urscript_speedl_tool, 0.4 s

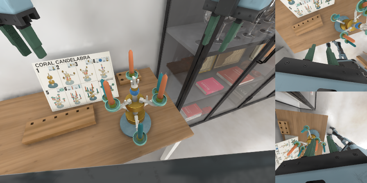R 211 169 322, 1 100 0, 63 -1 -77, 37. L -265 169 281, 0 100 0, 97 0 -24, 37. Base. Camera 670, 0 75 66, 100 0 0

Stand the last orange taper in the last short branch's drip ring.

halt
